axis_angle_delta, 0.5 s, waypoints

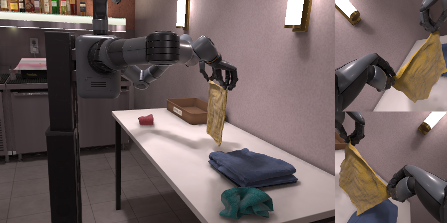R 574 -112 1156, 19 8 -98, 92 34 21, 0, tips 16 46 120, 24 53 123, 6 59 125, -13 52 121. L 576 118 1157, 19 -6 -98, -92 33 -20, 2, tips 15 -40 122, 25 -58 124, 6 -59 125, -13 -53 121. Base. Camera 99 -1326 1367, 18 95 -25, 98 -17 4

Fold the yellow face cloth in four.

right position: 0.0 -0.1 0.0; thumb: 0.3 1.3 -0.6; index: -0.1 -0.9 -0.4; middle: 0.0 -0.8 -0.4; ring: 0.0 0.1 0.0
left position: 0.0 0.0 0.1; gripper: 0.0; thumb: 0.5 -1.7 -0.7; index: -0.1 1.2 -0.5; middle: 0.0 0.6 -0.3; ring: 0.0 0.0 0.0
base: 0.0 0.0 16.8
